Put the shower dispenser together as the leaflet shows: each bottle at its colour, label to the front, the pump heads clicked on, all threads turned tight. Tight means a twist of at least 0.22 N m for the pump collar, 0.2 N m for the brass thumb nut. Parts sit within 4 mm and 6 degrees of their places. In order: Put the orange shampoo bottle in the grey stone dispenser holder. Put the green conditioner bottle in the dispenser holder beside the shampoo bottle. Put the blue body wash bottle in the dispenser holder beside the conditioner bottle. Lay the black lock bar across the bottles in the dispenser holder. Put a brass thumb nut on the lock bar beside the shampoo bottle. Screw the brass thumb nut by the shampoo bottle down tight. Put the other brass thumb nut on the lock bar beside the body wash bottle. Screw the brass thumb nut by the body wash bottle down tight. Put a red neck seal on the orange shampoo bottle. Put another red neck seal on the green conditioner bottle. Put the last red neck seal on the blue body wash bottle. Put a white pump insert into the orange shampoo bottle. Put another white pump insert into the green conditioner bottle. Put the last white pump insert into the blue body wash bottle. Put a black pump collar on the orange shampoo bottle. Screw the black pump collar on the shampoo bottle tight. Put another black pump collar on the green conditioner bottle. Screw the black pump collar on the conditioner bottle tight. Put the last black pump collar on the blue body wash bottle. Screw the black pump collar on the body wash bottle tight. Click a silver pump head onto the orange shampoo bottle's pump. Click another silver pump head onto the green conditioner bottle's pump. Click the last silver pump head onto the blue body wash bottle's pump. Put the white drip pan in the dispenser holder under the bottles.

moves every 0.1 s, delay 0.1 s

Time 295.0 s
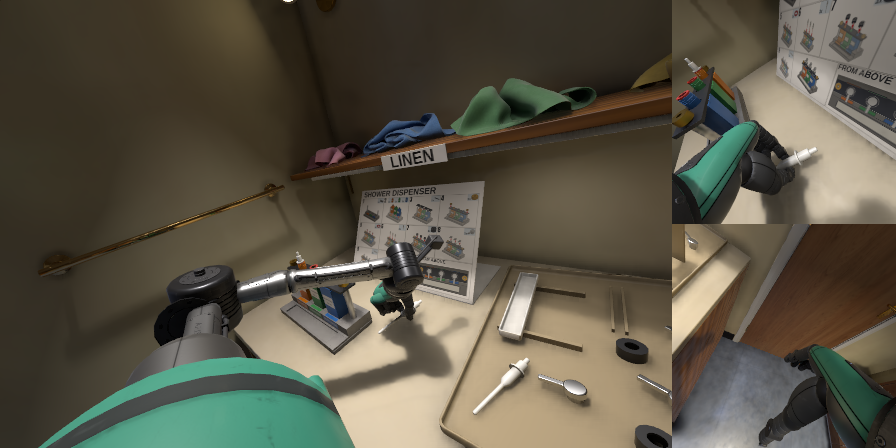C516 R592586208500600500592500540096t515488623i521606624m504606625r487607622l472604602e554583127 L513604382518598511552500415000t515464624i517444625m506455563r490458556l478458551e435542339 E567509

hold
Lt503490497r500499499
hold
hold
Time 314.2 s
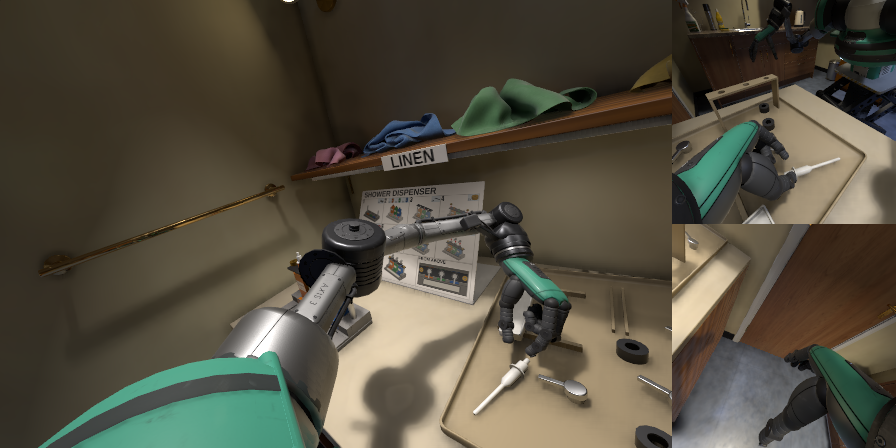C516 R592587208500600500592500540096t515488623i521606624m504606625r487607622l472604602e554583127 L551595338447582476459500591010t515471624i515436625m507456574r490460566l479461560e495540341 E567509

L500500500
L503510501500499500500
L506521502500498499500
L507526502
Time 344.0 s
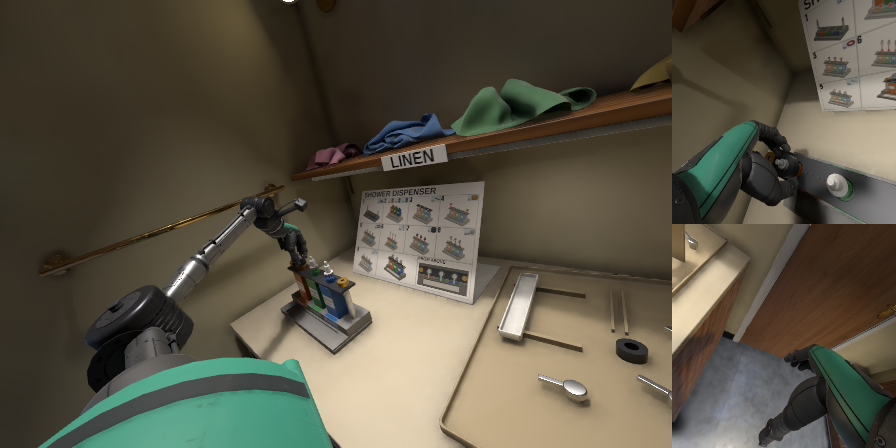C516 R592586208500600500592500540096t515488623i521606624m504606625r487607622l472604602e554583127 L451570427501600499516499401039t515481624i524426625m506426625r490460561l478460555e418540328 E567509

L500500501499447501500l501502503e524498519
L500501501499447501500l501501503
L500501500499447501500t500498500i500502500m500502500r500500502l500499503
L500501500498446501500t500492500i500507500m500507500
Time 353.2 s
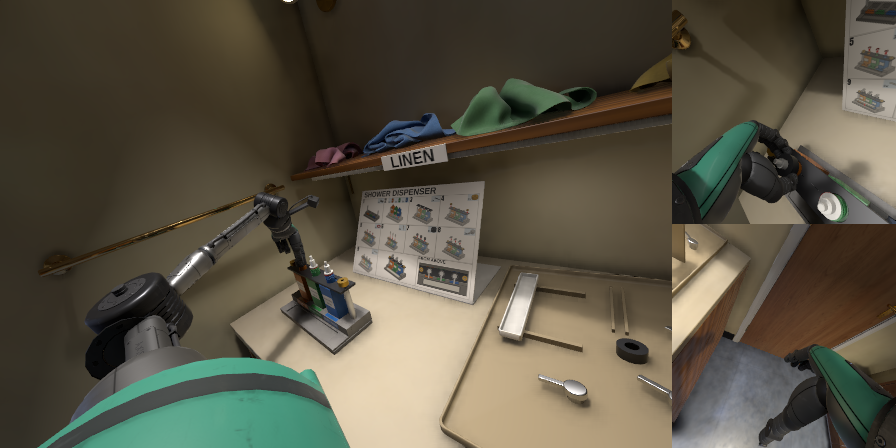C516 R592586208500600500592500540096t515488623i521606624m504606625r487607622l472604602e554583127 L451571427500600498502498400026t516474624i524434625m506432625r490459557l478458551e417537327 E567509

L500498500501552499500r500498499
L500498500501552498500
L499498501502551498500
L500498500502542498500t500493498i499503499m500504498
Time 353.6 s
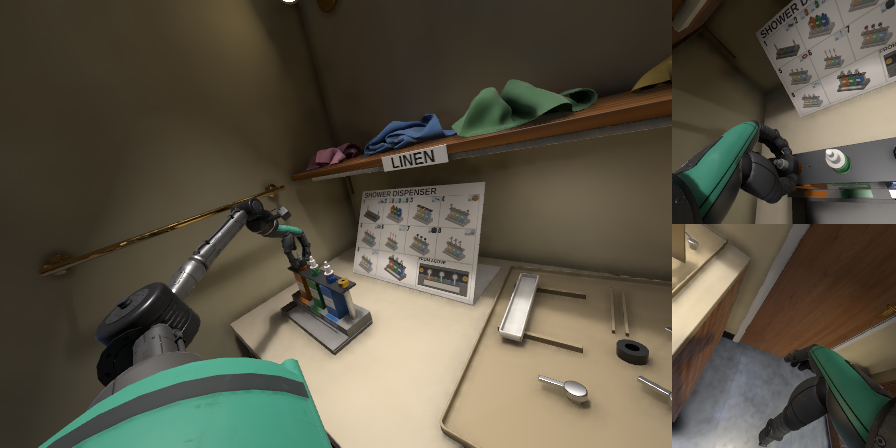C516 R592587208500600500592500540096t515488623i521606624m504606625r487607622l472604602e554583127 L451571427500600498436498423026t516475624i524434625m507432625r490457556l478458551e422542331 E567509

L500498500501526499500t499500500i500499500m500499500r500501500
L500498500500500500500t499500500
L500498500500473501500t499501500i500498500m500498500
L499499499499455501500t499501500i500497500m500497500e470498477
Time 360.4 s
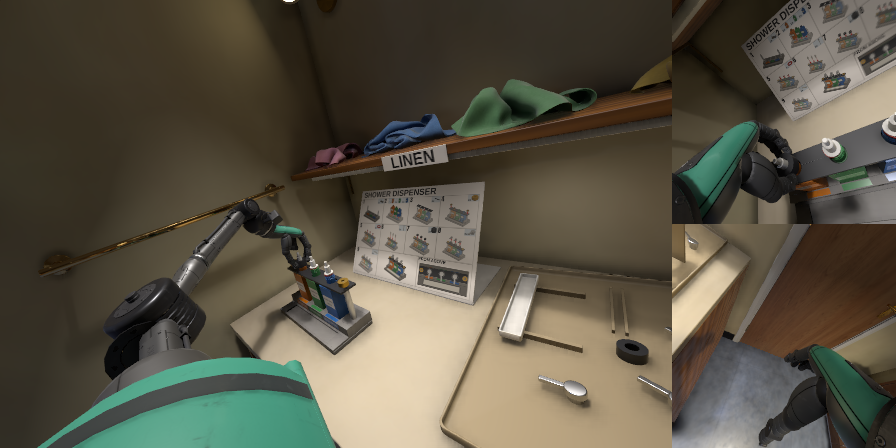C516 R592587208500600500592500540096t515488623i521606624m504606625r487607622l472604602e554583127 L451572427500600498423499436027t515475624i524433625m506432625r490458556l478458551e424541333 E567509

L501498500501501500500t501500500
L500498500500473501500t500501500i500498500m500498500
L499500499499454501500i500497500m500497500
L500500499499448500500t500502499i500497500m500497500e478489480
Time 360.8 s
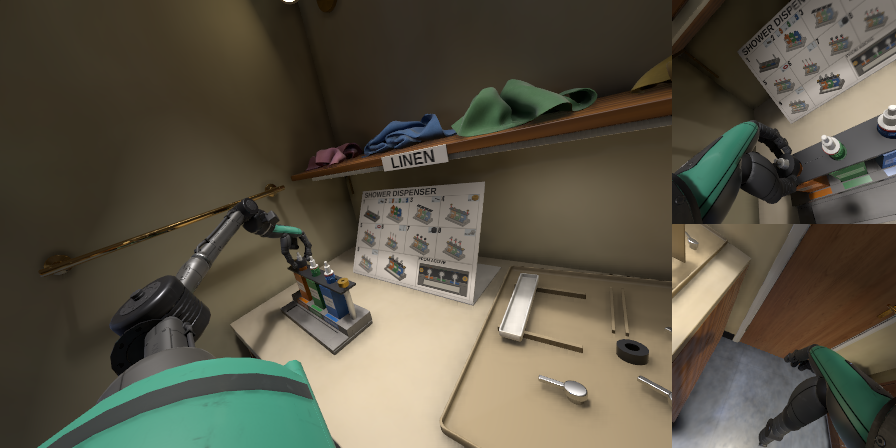C516 R592587208500600500592500540096t515488623i521606624m504606625r487607622l472604602e554583127 L451572427499600498454498411032t515476624i524430625m506429625r490458556l478459551e419540329 E567509

L501501499500447500500t500504500i500495500m500496500r500502502l501500501
L501501500500447500500r500501506l501501503
L501500500500447500500r500501505
L500500500499447500500l501501506e519496516
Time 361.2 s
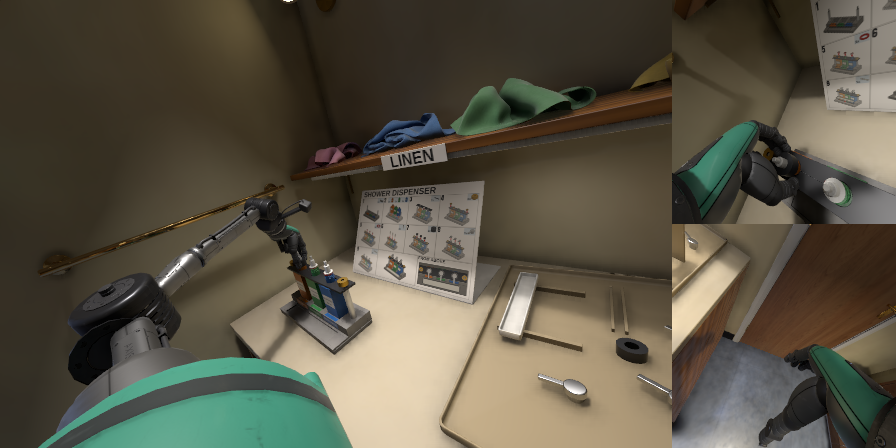C516 R592586208500600500592500540096t515488623i521606624m504606625r487607622l472604602e554583127 L450571427501600499525499403039t515480624i524426625m506426625r490460561l478460554e417534327 E567509

L500500501499447501500t500501500r500499504
L500501501499447501500l500501504
L500501501499446501500t500495500i500506500m500506500r500500504
L499500501499446501500t500493500i500510500m500510500
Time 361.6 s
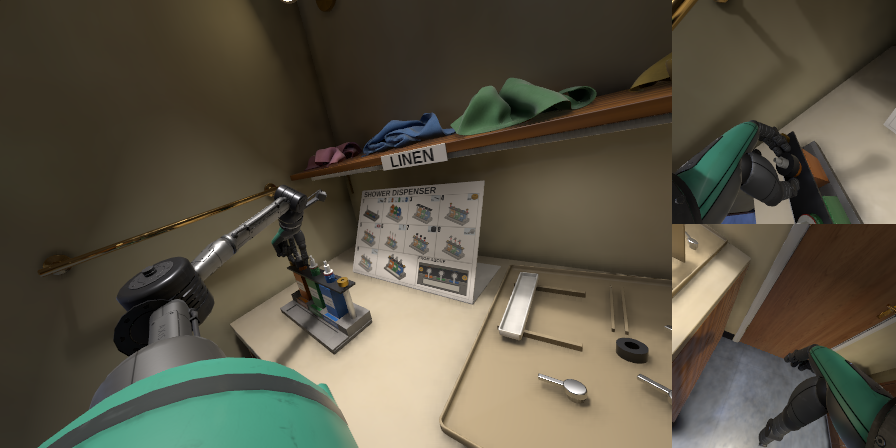C516 R592586208500600500592500540096t515488623i521606624m504606625r487607622l472604602e554583127 L450570427501600500578500438038t515480624i524427625m506427625r490459565l478461559e430536336 E567509

L500502499498458501500t500496500i500505500m500505500
L501504497498480500500t500501500i500505500m500505500
L501502498498496500500t501494499i499502499m500502499r500500499
L500501498t501488497i499505498m500506497r500500497l501499498
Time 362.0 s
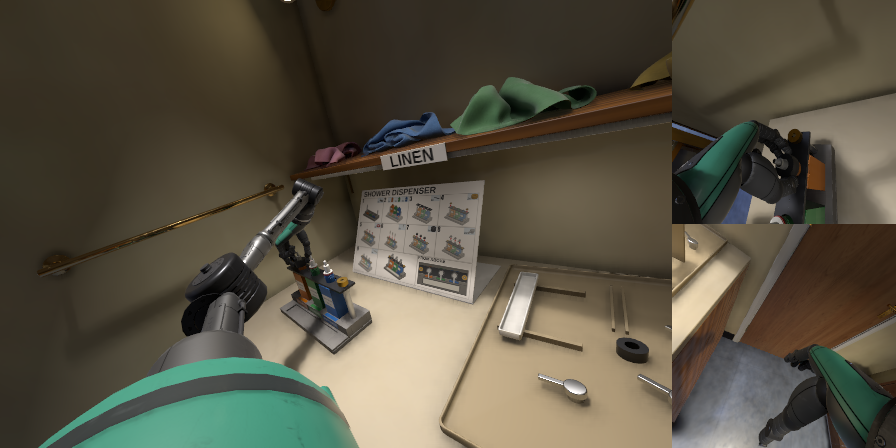C516 R592586208500600500592500540096t515488623i521606624m504606625r487607622l472604602e554583127 L450571427500600500595500469029t515477624i524434625m507432626r490460566l478461559e442542342 E567509

L501501499499501500500t501482496i499507498m499507497
Lt501485496m499508497r500500497l501499497
L500500499t501485496i499508498m499509497r500500497
L499500499500503500500m500509497r500500497l500500498
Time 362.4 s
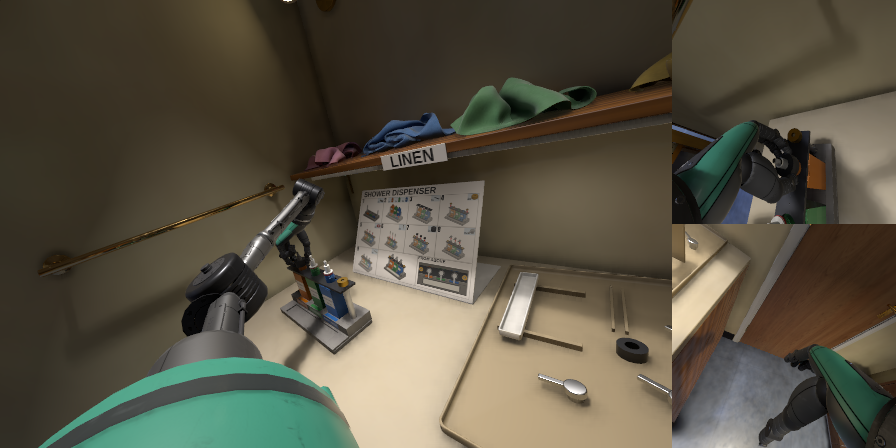C516 R592586208500600500592500540096t515488623i521606624m504606625r487607622l472604602e554583127 L451571427500600499595500468026t516474624i524433625m506432625r490460562l479460556e442542342 E567509

L499499500500520500500t500486496r500500497l500500498
L500499500500538499500r500500497l500500498e457480478
L500500498500548499500
L500500498500551498500r500499497l500499498
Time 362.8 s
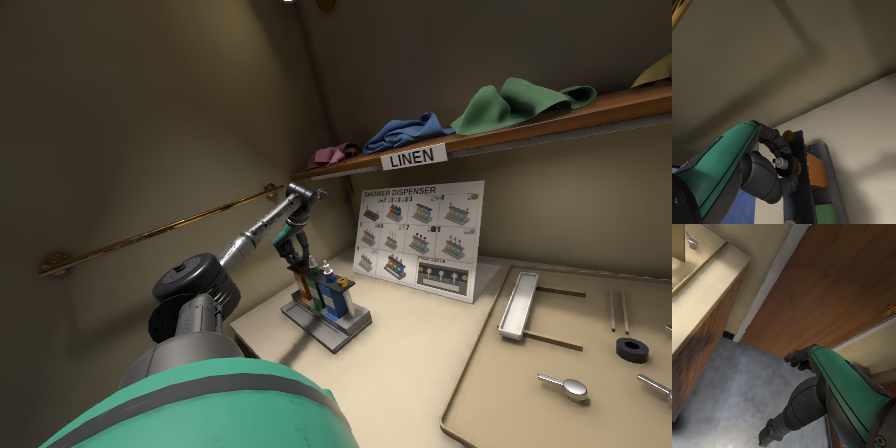C516 R592586208500600500592500540096t515488623i521606624m504606625r487607622l472604602e554583127 L451571427500600499573500432026t516474624i524433625m506433625r490460559l479460554e429535336 E567509

L501500499501552499500
L501499499501552498500e471500477
L500499499501551498500r499499499l500499499
L500499499501551498500
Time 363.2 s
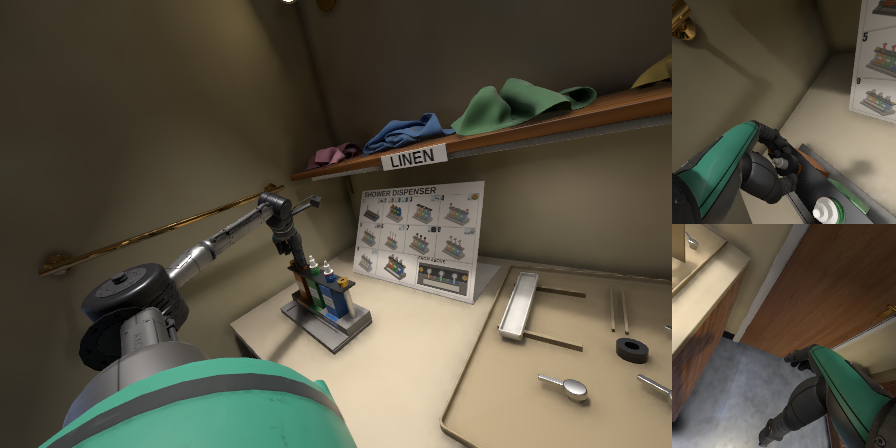C516 R592586208500600500592500540096t515488623i521606624m504606625r487607622l472604602e554583127 L451571427500600498503498400026t516474624i524433625m506432625r490458557l478458552e418534327 E567509

L500499499501551499500
L500498500501551499500t499486496r500499499l500500499
L500498500501552499500
L500498500502549498500t499489498i499506499m500507498
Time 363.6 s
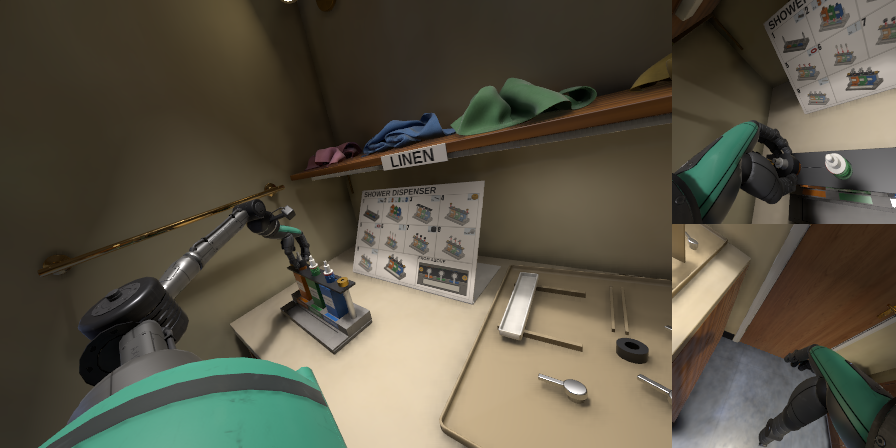C516 R592586208500600500592500540096t515488623i521606624m504606625r487607622l472604602e554583127 L450572427499600498437498423026t515474624i524434625m506432625r490457556l478458551e419539329 E567509

L500498500502535498500t500496499i500502499m500502499
L500498500501515499500t501500500i500499500m500499500r500501501l500500501
L500498500500486501500t500501500i500498500m500498500
L500499500499462501500t500501500i500498500m500498500
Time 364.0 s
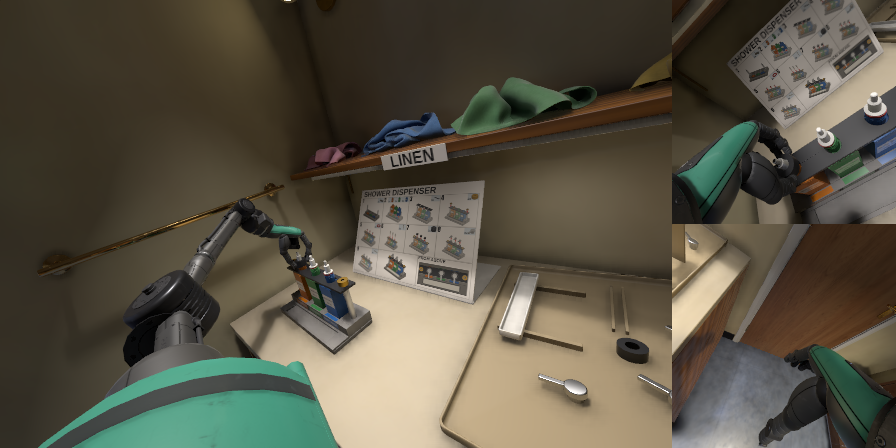C516 R592586208500600500592500540096t515488623i521606624m504606625r487607622l472604602e554583127 L450571427500600499432499427030t515477624i524432625m506431625r490458557l478458552e423540332 E567509

L500500498499450501500t500501500i500497500m500497500e473490477
L501500499499447500500t500503500i500496500m500496500
L501501500500447500500t500502500
L501501500500447500500
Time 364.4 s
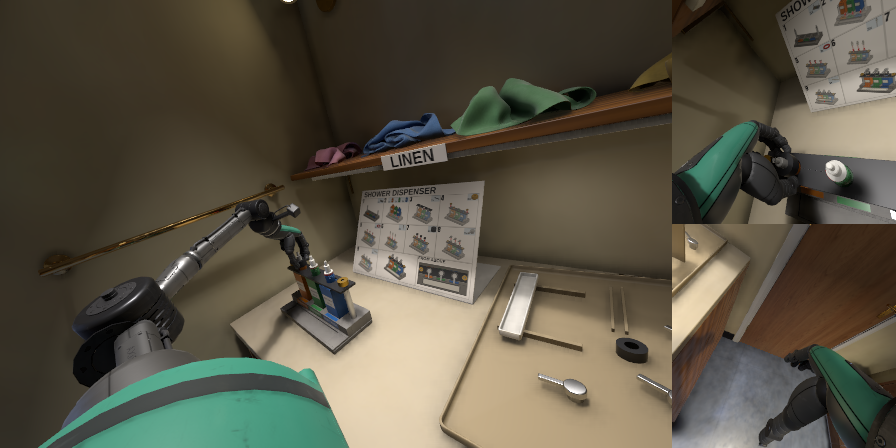C516 R592586208500600500592500540096t515488623i521606624m504606625r487607622l472604602e554583127 L450571427500600499489499401036t515479624i524428625m506427625r490458557l478458552e416535326 E567509

L500500500499447501500t500501500i500498500m500499500r500502502l501502502
L500500500499447501500m500499500r500501506l501501502e523500520
L500501501499446501500t500502500l501502505
L500501501499446501500t500498500i500502500m500503500r500500507l501501506
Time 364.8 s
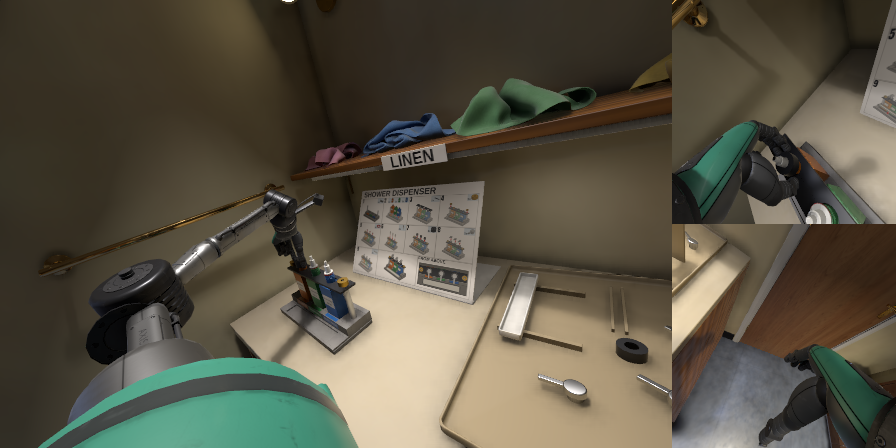C516 R592586208500600500592500540096t515488623i521606624m504606625r487607622l472604602e554583127 L451571427501600500558499419038t515480624i524426625m506426625r490460562l478460554e424533332 E567509

L500501501499447501500t500496500i500508500m500505500
L500501500499450500500i500506500m500505500
L500502498498469500500t500496500i500504500m500505500l500500501
L500503497t500501500i500504500m500505500
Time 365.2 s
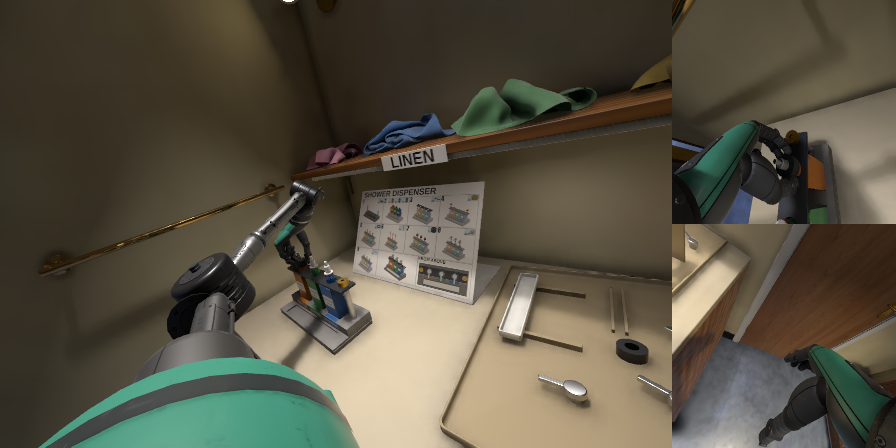C516 R592587208500600500592500540096t515488623i521606624m504606625r487607622l472604602e554583127 L450571427501600500595499469030t515476624i524432625m506431625r490460566l479461559e442541342 E567509

L500501498499500500500t500499500i499501500m500501500
Lt500492498i499504499m500503498r500500498l500500498
Lt501484496i499506498m500506497r500500497
Lt501484496i499508498m500507497r500500497l501500497
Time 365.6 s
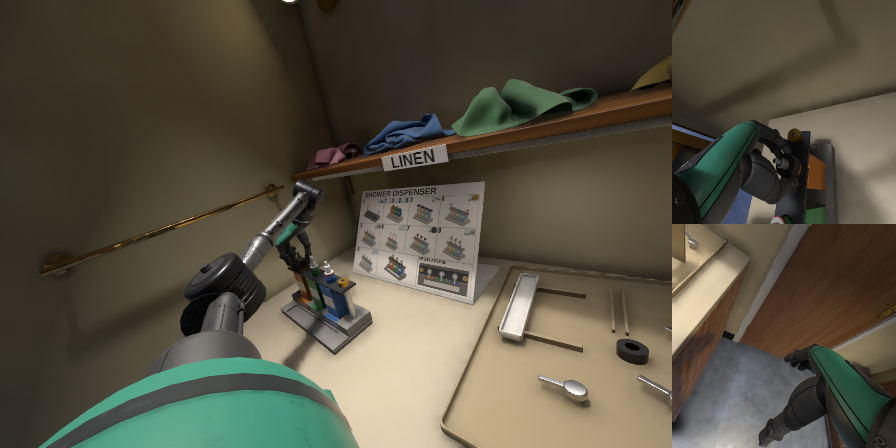C516 R592587208500600500592500540096t515488623i521606624m504606625r487607622l472604602e554583127 L451572427500600500595500469027t516475624i524433625m506432625r490460564l478461558e442542342 E567509

Li499509498m499508498r500500497
L500500500500511500500r500500497l501499498
L500499500500530500500r500500497l501499498
L500500499500544500500r500500497l500500498e453475473
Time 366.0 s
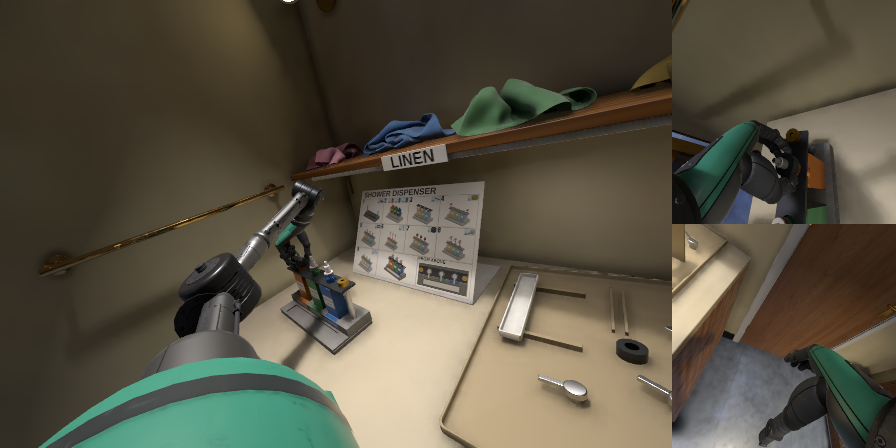C516 R592587208500600500592500540096t515488623i521606624m504606625r487607622l472604602e554583127 L451571427500600499588500452026t516474624i524433625m506433625r490460561l479460555e436538340 E567509

L500500498500550499500l500500498
L500500498500551498500t500485497r500499497l500500498
L501500499500551498500
L501500499501551499500l500499498e475503480
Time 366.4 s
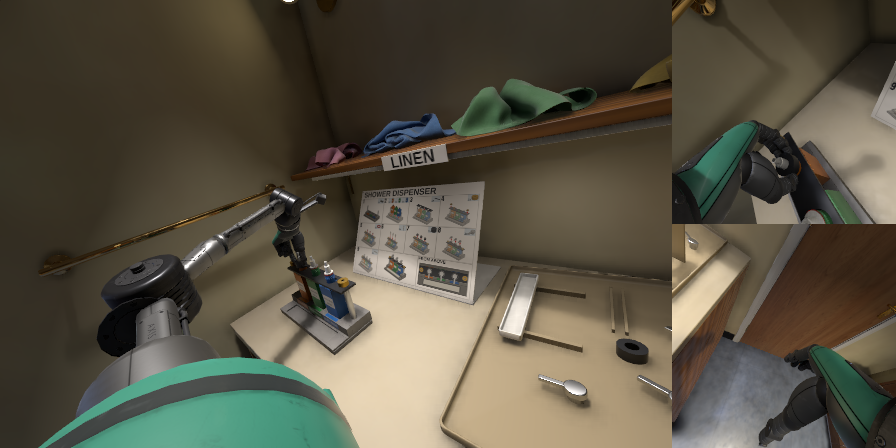C516 R592586208500600500592500540096t515488623i521606624m504606625r487607622l472604602e554583127 L451572427500600498529498404026t516474624i524433625m506432625r490459558l479460552e421531329 E567509

L501499499501552499500
L500499499501552498500t500486496r500499499
L500499500501551498500
L500499500502551499500
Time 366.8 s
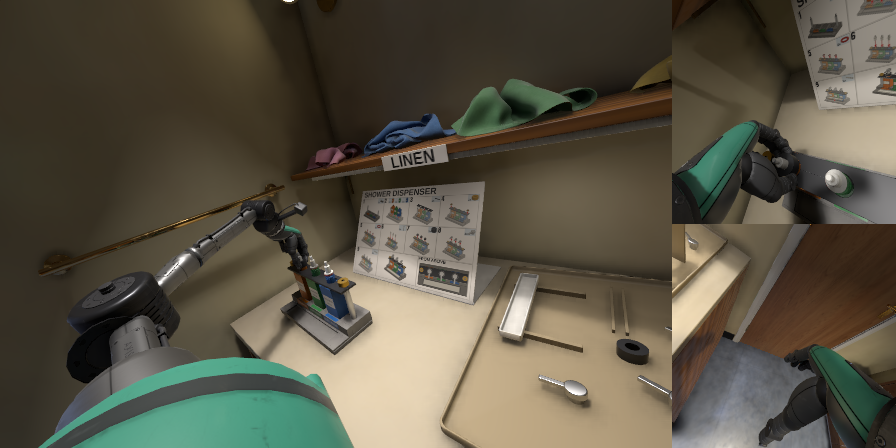C516 R592587208500600500592500540096t515488623i521606624m504606625r487607622l472604602e554583127 L451572427500600498468498405026t515474624i524433625m505432625r490459557l478459551e417536326 E567509

L500498500502552499500r499499499l500499500
L500498500501543499500t500493499i499505499m500504499r500499500
L501499500501526499500t500499500i500499500m500499500r500501500l500501500
L500499500500500500500t500501500r500501500l500501500
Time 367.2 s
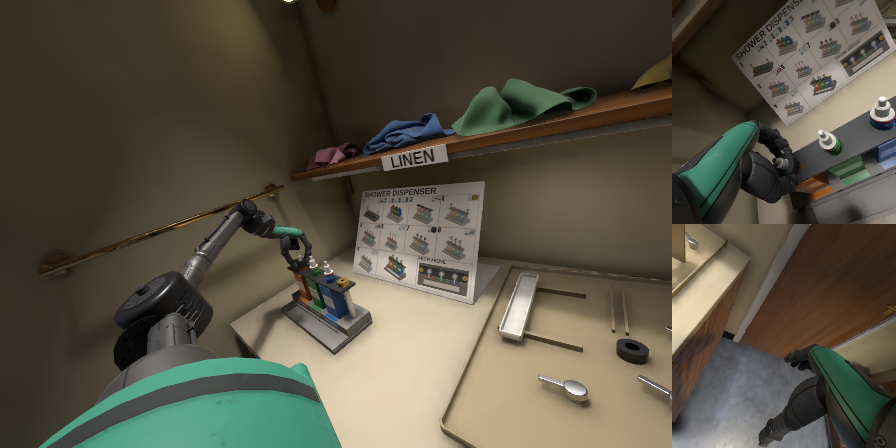C516 R592586208500600500592500540096t515488623i521606624m504606625r487607622l472604602e554583127 L451572427500600499422499438028t515475624i524433626m505432626r490458556l478459551e425540333 E567509

L500499499500473500500i500498500m500498500
L500500499499455501500t500501500i500497500m500498500e471491475
L500500499499448501500t500502500i500497500m500497500
L501500500499447501500t500505500i500494500m500495500r500500502l500500502
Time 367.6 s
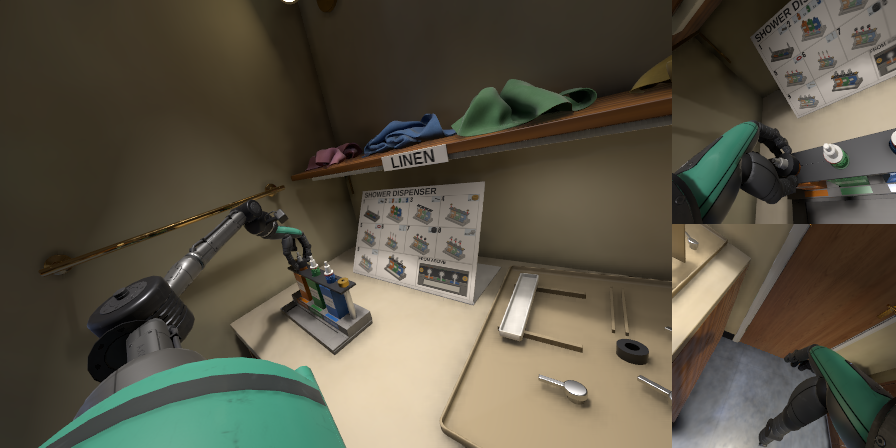C516 R592587208500600500592500540096t515488623i521606624m504606625r487607622l472604602e554583127 L451572427500600498462498408033t515477624i524430626m505429626r490459556l478459551e417537327 E567509

L501501500500447500500t500504500i500496500r500501506l501501503
L500501500500447500500m501498500r500501505l501502504e510488507
L500500500500446500500l501501505
L500500501499446501500r500500502
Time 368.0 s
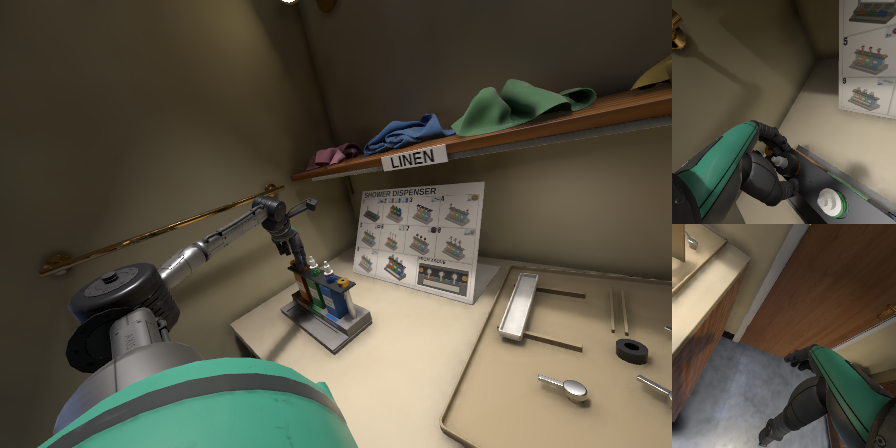C516 R592587208500600500592500540096t515488623i521606624m504606625r487607622l472604602e554583127 L451572427501600499534499406040t515481624i524426626m506425626r490460562l479461556e420531328 E567509

L500500501499447501500r500500502l500500503
L500501501499447501500t500495500i499506500m500506500r500500504l500500502
L499500501499447501500t500492500l500500502
L500502499498458501500t500495500i500506500m500506500
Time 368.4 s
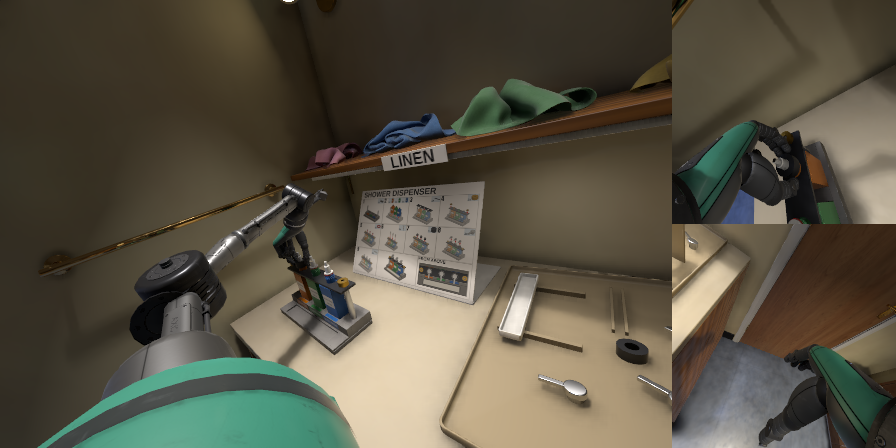C516 R592586208500600500592500540096t515488623i521606624m504606625r487607622l472604602e554583127 L451571428500600501588500453032t515477624i523430626m506430626r490460565l478461559e436537339 E567509

L500504497t500501500i500506500m500506500
L500503497499496500500t501496499i500502499m500503499
Lt501489497i499504498m500505497r500500497l501500497
Lt501482496i499506498m499507497
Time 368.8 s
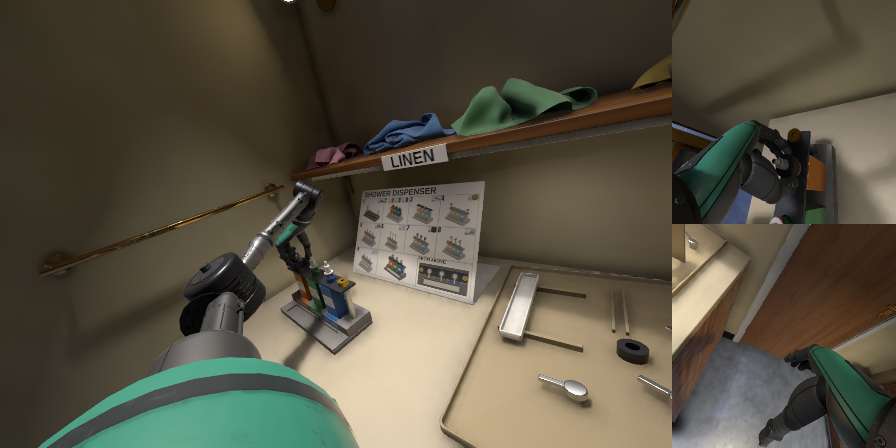C516 R592586208500600500592500540096t515488623i521606624m504606625r487607622l472604602e554583127 L451572427500600500595500469028t515476624i524433625m507432625r490460565l479461559e442541342 E567509

Lr500500497
Li499508498r500500497l501500497
L500500500499503500500t501481494i499511497m500510496r500500497
L500499501500521500500t502471490i498516495m500516494r500500497e476486489
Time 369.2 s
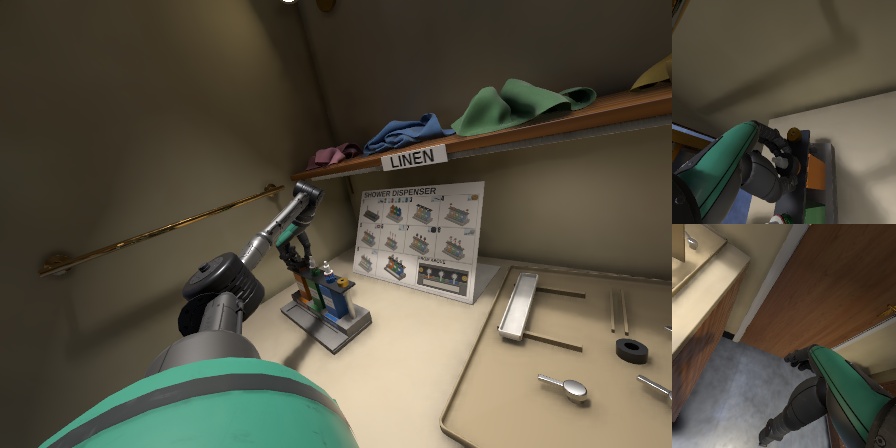C516 R592587208500600500592500540096t515488623i521606624m504606625r487607622l472604602e554583127 L451572427500600499595500468026t515474624i524433625m506432625r490460561l479461555e441541342 E567509

L500500500500537500500t502469488i497517494m500516493r500500497l500500498
L499500498500535499500t503469488i497516495m500517493l500500498
L499500498500524499500t504468487r500499498l500499498
L500500499500517499500i498517495
